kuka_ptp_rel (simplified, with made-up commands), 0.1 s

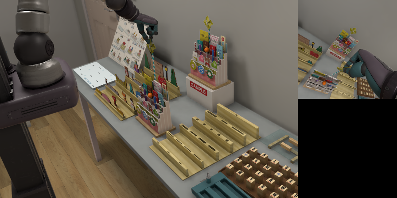R joints -57 31 -32 113 -26 5 54, 511 224 410, 4 0 -100, 99 9 4, 0, tips 15 41 125, 16 52 126, 7 44 67, -10 41 59, -22 40 54. Torso joints 960. Base. Camera 81 -1037 917, 25 82 -51, 92 -36 -13

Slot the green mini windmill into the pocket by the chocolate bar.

PTP_REL {A1 -0.97, A2 0.83, A3 -0.76, A4 0.29, A5 0.33, A6 -0.86, A7 0.62}
GRIP(0.2)
